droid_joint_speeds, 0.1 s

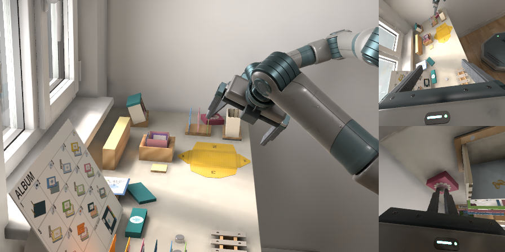R joints 117 112 -137 100 37 -43 -117, 384 -832 40, 45 -48 -75, 72 69 0, 15. L joints 71 29 -44 87 -77 89 -70, 656 56 338, -7 -73 -68, -84 41 -36, 128. Torso joints 668. Base. Camera 1132 1141 784, -29 -89 -36, -95 29 6

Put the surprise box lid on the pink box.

[-0.37, -0.01, 0.77, 0.05, 0.71, -0.25, -0.65, 0.92, 0.01, 0.00, 0.00, 0.00, 0.00, 0.00, 0.00, 0.00, -0.004, 0.000, 0.000, 0.00]
